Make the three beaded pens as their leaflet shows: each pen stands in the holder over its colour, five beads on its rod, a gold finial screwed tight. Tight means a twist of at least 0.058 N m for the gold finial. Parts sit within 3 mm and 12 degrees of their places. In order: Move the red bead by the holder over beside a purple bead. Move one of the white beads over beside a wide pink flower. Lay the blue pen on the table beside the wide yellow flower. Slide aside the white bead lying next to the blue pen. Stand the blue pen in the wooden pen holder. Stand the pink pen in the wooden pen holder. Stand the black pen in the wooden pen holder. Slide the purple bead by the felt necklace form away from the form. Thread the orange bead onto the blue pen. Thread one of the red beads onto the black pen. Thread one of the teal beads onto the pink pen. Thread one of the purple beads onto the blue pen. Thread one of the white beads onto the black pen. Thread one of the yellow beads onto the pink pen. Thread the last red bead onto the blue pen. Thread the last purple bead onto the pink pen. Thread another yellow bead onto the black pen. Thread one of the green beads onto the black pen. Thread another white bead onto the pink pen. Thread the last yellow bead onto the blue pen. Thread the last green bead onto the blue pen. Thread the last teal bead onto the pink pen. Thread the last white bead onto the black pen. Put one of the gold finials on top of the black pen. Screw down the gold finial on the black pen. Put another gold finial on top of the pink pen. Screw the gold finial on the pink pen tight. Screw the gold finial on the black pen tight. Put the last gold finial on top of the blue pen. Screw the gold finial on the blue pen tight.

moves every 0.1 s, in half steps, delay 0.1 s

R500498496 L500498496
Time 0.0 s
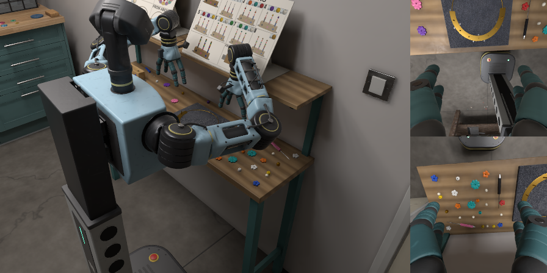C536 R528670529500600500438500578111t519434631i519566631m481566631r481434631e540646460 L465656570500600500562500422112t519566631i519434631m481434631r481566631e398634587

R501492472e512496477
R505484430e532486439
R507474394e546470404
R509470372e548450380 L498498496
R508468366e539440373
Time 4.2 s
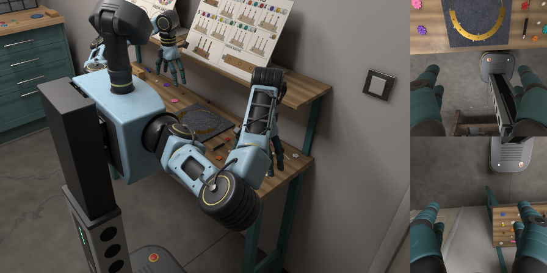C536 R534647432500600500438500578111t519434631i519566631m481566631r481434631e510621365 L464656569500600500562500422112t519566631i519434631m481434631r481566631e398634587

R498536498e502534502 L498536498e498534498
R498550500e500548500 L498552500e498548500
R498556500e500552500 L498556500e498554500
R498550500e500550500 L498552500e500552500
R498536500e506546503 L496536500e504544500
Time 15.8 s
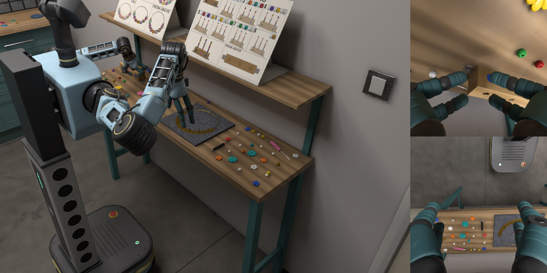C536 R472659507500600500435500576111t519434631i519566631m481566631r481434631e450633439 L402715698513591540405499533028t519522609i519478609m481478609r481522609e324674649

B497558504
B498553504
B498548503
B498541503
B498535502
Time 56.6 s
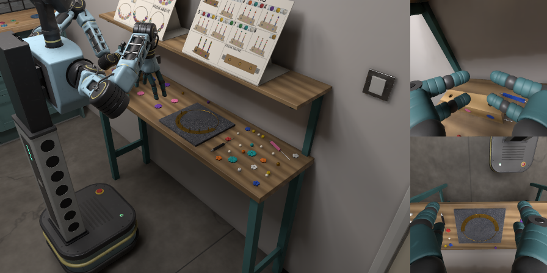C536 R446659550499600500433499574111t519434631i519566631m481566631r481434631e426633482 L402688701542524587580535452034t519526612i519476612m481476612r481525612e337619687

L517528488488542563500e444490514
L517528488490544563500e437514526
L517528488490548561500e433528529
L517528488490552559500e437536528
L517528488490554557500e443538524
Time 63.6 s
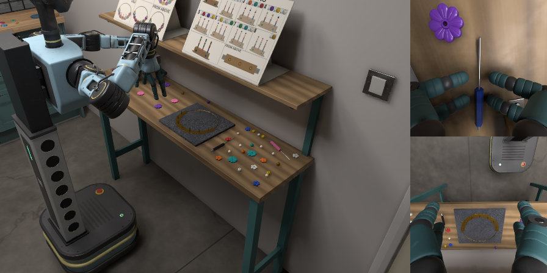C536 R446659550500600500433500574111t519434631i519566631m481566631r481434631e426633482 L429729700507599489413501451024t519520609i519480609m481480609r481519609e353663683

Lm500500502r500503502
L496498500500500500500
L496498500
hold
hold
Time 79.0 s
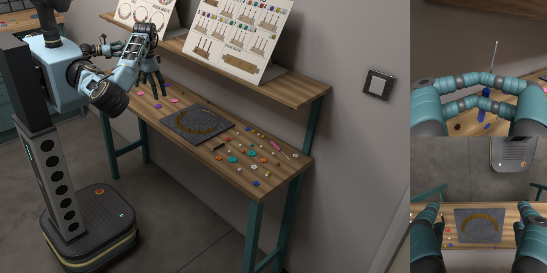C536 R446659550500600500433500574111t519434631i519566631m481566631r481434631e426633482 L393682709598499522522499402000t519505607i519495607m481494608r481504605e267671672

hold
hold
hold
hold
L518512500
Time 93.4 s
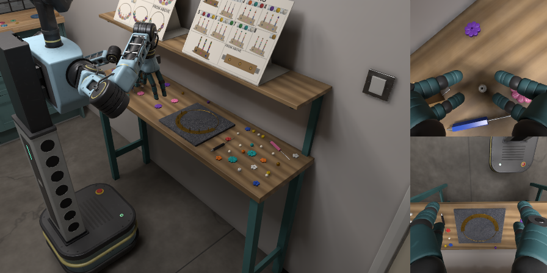C536 R446659550500600500433500574111t519434631i519566631m481566631r481434631e426633482 L415717680557580521502524403040t519528612i519472612m481472612r481528612e311697676

L461490486539574536500
L461490486534574538500
L459490486532576537500
L459490488530576537500
L459490488526578537500
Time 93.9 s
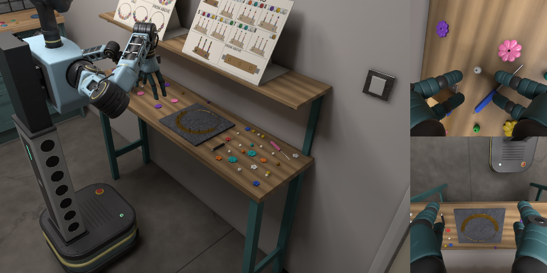C536 R446659550500600500433500574111t519434631i519566631m481566631r481434631e426633482 L406716676544589516442541430040t519528612i519472612m481472612r481528612e310686684

L459490488524578539500
L461490488520576536500
L471492493513554526500e507482511
L482496496507530515500
hold
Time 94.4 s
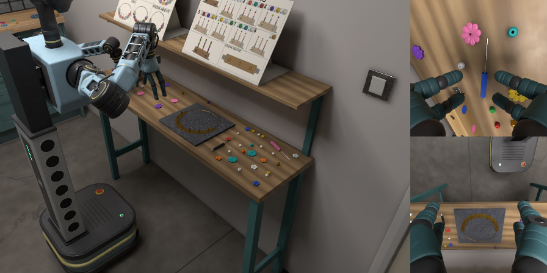C536 R446659550500600500433500574111t519434631i519566631m481566631r481434631e426633482 L400714675531594512412533467040t519528612i519472612m481472612r481528612e311681688

hold
hold
hold
L502514500489500511500t500492497i500508497m500508497r500492497
L504530502478500522500t500498499i500503499m500503499r500497499
L508542505471500531500t500499498i500501498m500502498r500499498
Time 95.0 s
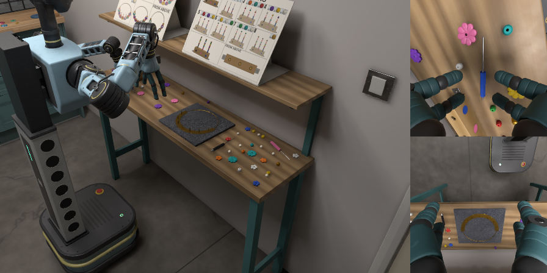C536 R446659550500600500433500574111t519434631i519566631m481566631r481434631e426633482 L399715674528595510410530469037t519526612i519473612m481473612r481527612e312681688

L508544505470500533500t500496498i500501498m500501498r500498498
L506540505475500530500t500498498r500499498
L504538502480500522500t500496499i500503499m500504499r500497499
L500534502487500513500t500499499i500502499m500502499r500498499
L500530500493500507500t500496498i500506497m500505497r500494497
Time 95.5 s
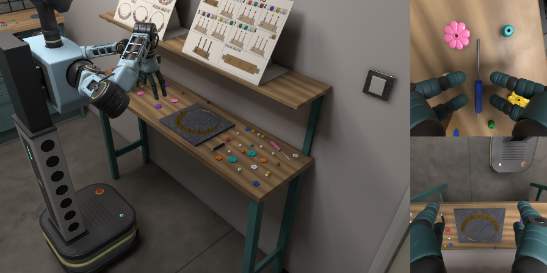C536 R446659550500600500433500574111t519434631i519566631m481566631r481434631e426633482 L401724675506599490406503466028t519521609i519477609m481478609r481522609e322683686

L498520500t500499500i500502499m500502499r500498499
Lt500497499i500505498m500505498r500495498
Lt500500501i500501501m500501501r500500501
Lt500501501i500500502m500499502r500501502
L498500500
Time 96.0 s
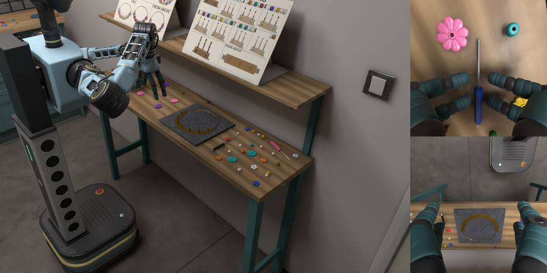C536 R446659550500600500433500574111t519434631i519566631m481566631r481434631e426633482 L401728675504599488406500466021t519519608i519481608m481482608r481519608e323684686

Lt500496501i500504501m500504501r500496501
hold
Lt500495500i500505500m500505500r500495500
Lt500495500i500505500m500505500r500495500
Lt500495500i500505500m500505500r500495500
Lt500495500i500505500m500505500r500495500
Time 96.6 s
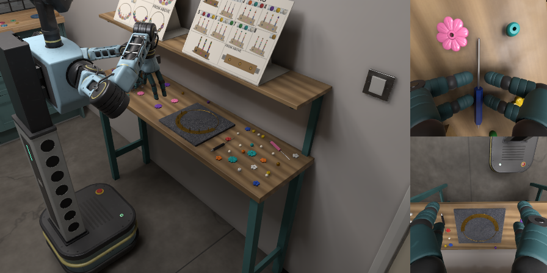C536 R446659550500600500433500574111t519434631i519566631m481566631r481434631e426633482 L401728675504599488406500466012t519514609i519486609m481486609r481514609e323684686

Lt500495500i500505500m500505500r500495500
Lt500495500i500505500m500505500r500495500
Lt500495500i500505500m500499500r500501500
Lt500500499i500501499m500502498r500498498
L498500500t500499498i500503497m500505497r500495497
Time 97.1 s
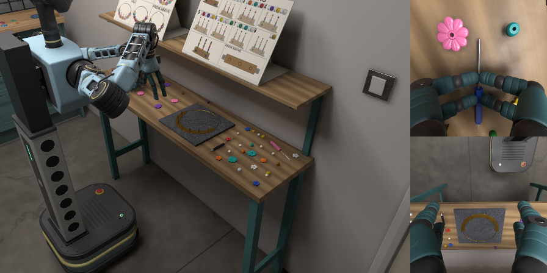C536 R446659550500600500433500574111t519434631i519566631m481566631r481434631e426633482 L401727675504599489406500466000t519506610i519493610m481490610r481510610e323684686

L498492500m500505497r500495497
L498482500t500498498i500503497m500505497r500495497
L498472500t500497498i500504497m500506496r500494496
L498468500
L498476500i500504497m500507495r500493495
L498486500t500497498i500505497m500508495r500492495
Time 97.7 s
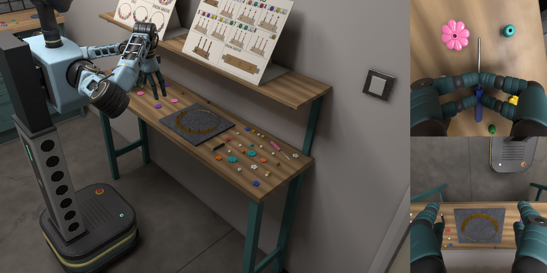C536 R446659550500600500433500574111t519434631i519566631m481566631r481434631e426633482 L401724675504599489406500466000t519506608i519494608m481491609r481509609e323683686

hold
Lt500496498i500506496m500509494r500491494
Lt500496497i500506495m500509493
Li500507495m500510493r500490493
L498494500503494494500t500496497
L498488502510486485500
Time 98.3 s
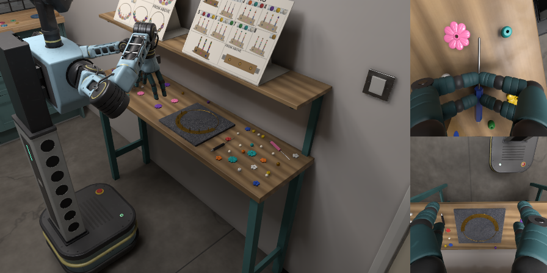C536 R446659550500600500433500574111t519434631i519566631m481566631r481434631e426633482 L401722675504599489406500466000t519505608i519494607m481491609r481509609e323682687

L498482504515478475500i500507495m500510492r500490492
L497480506517476470500
L497480506515476467500
L497478506514476465500
L497478506512476463500
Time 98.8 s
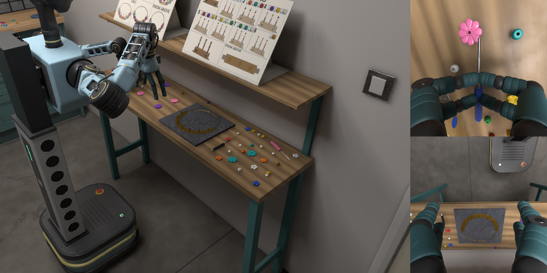C536 R446659550499600500433500574111t519434631i519566631m481566631r481434631e426633482 L401719676523597500414520453000t519505608i519494607m481491609r481509609e316682687

L497476506508476461500
L497476506504476460500
L497476506500478458500
L497476506498478458500
L498476504494480457500
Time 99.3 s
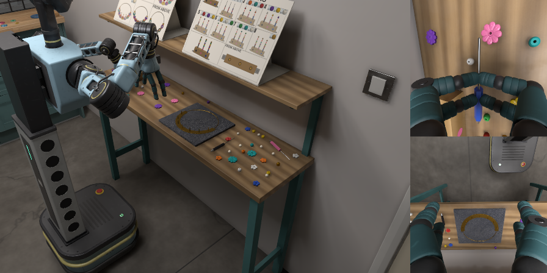C536 R446659550499600500433499574111t519434631i519566631m481566631r481434631e426633482 L402714678548587511432544441000t519505608i519494607m481491609r481509609e303681687

L498476504492482457500
L497474506488484457500
L495474510486484456500
L492474515484482456500m500510493
L490472521482482458500
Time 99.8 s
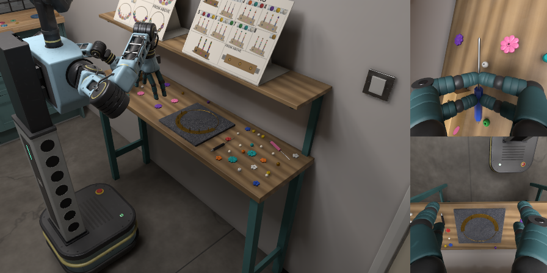C536 R446659550499600500433499574111t519434631i519566631m481566631r481434631e426633482 L402709680570570513457557430000t519505608i519494607m481491609r481509609e289678685

L489468531482480462500
L486466535480480464500
L486464539480480464500
L486464539478482464500
L486464539478482464500e464478482
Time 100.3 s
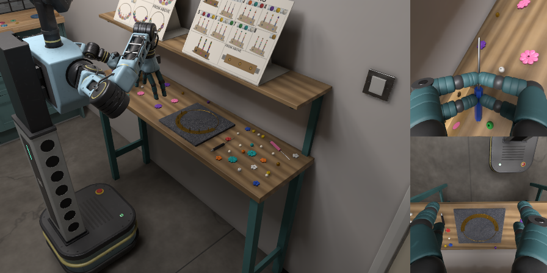C536 R446659550499600500433500574111t519434631i519566631m481566631r481434631e426633482 L400701687586549516486553416000t519505608i519494607m481492609r481509609e276667682

L486466539475484465500e466500474
L486466541475484465500e469522467
L484466543473486465500e472534461
L484466543473486465500e476540459
L483466545473486465500e480536464
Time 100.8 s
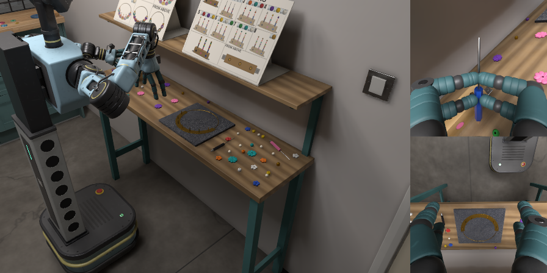C536 R446659550499600500433500574111t519434631i519566631m481566631r481434631e426633482 L398694695593532518504539408000t519505608i519494607m481492609r481509609e271668678

L483466545474488463500r500490493e485526470
L484466543472490463500e488516479
L484466543469492465500
L482466542469492465500
L484466543469494465500
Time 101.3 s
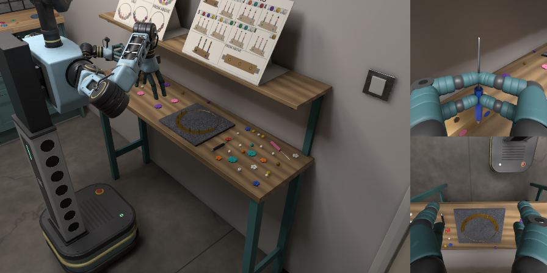C536 R446659550500600500433500574111t519434631i519566631m481566631r481434631e426633482 L394686705597510520519514403000t519505608i519494607m481492609r481509609e268671673

L486472535475496469500
L490482521
hold
L498496502
hold
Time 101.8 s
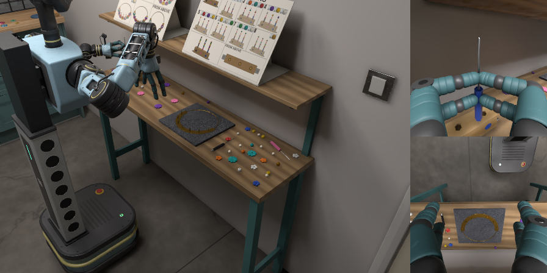C536 R446659550500600500433500574111t519434631i519566631m481566631r481434631e426633482 L393682709598499521521500402000t519505608i519494607m481492609r481509609e268670673

hold
hold
hold
hold
hold
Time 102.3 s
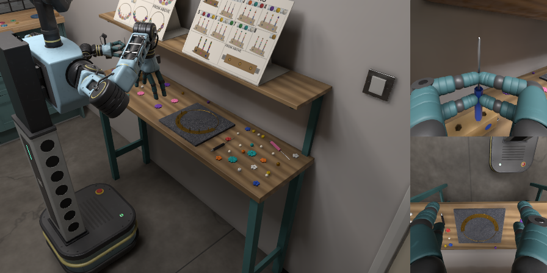C536 R446659550500600500433500574111t519434631i519566631m481566631r481434631e426633482 L393682709598500521521500402000t519505608i519494607m481491610r481508609e268671673

hold
hold
Lm500510492
hold
L500500498
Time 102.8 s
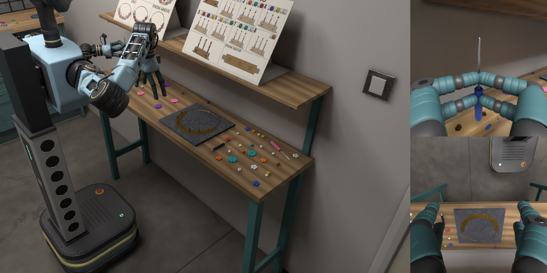C536 R446659550500600500433500574111t519434631i519566631m481566631r481434631e426633482 L393682709598499521521500402000t519505608i519494607m481491610r481508609e268671673

L516510498498500500500
L538522498
L555532496
L561536496500500498500
L555536494
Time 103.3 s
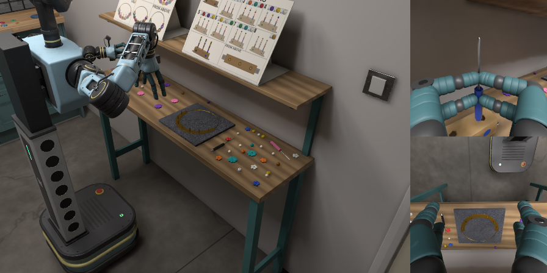C536 R446659550500600500433500574111t519434631i519566631m481566631r481434631e426633482 L399686709598499522522499402000t519505608i519494607m481491610r481508609e272676674

L545534495
L531534495
L517532496
L506522497
hold
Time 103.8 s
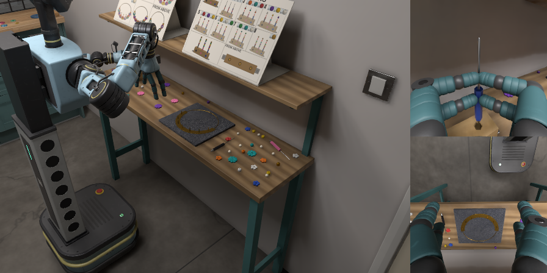C536 R446659550500600500433500574111t519434631i519566631m481566631r481434631e426633482 L407693709598498521521499402000t519505608i519494607m481491610r481508609e280685674

L498504498
hold
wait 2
L498500500
L498504500502502500500
L498508500
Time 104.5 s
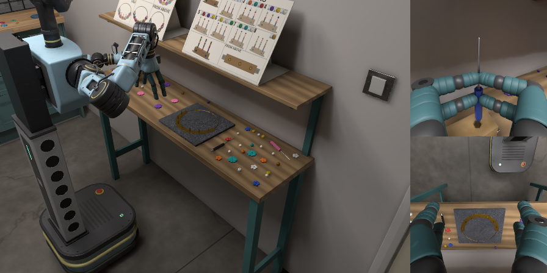C536 R446659550500600500433500574111t519434631i519566631m481566631r481434631e426633482 L407694708598499521521499402000t519505608i519494607m481491610r481508609e281686674

L498512500
L498514500
L498512500
L498512500
L498512500
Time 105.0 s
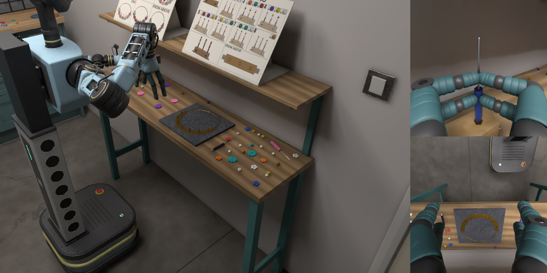C536 R446659550500600500433500574111t519434631i519566631m481566631r481434631e426633482 L407697709598499521521500402000t519505608i519494607m481491610r481508609e281685675

L498514500
L498512500
L498512500
L498512500
L498514500
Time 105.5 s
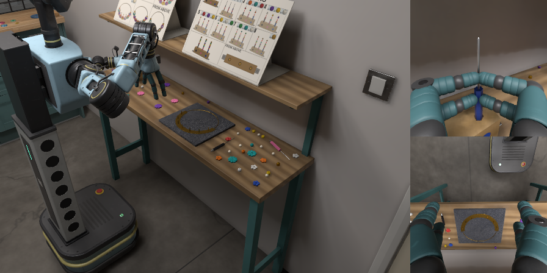C536 R446659550500600500433500574111t519434631i519566631m481566631r481434631e426633482 L407700709598499521521500402000t519505608i519494607m481491610r481509609e281686675

L500514498
L500514498
L500512500
L498512500
L498512500
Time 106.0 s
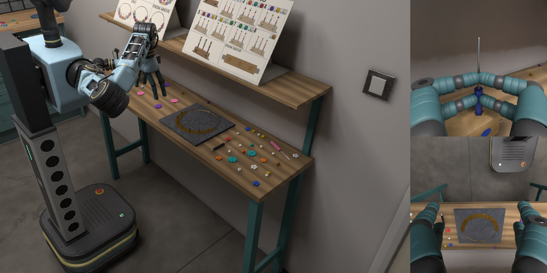C536 R446659550500600500433500574111t519434631i519566631m481566631r481434631e426633482 L407703709598499521521500402000t519505608i519494607m481491610r481509609e282686674

L498514500
L498514500
L498510500
L498506500
L498498500
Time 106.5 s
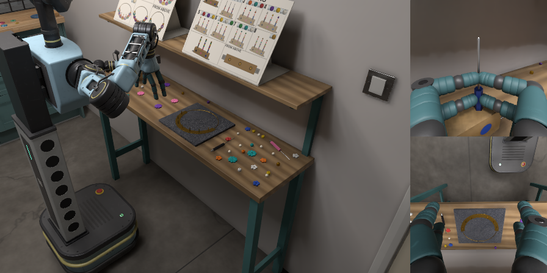C536 R446659550500600500433500574111t519434631i519566631m481566631r481434631e426633482 L407705709598498521521500402000t519505608i519494607m481491610r481509609e282687674

hold
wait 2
Lr500490492
hold
hold
Lt500501499i500501498m500504495r500496495
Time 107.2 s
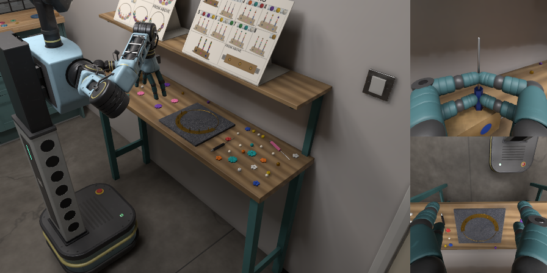C536 R446659550500600500433500574111t519434631i519566631m481566631r481434631e426633482 L407705709598499521521500402000t519505608i519494607m481491610r481509610e282687674

Lt500509501i500492501m500495498r500504498
Lt500510501i500488502m500491500r500509500
L492498497t500510502i500489502m500490501r500510501
L469494493t500506501m500493501r500507501
L449488485502498500500t500507500i500493500m500493500r500507500
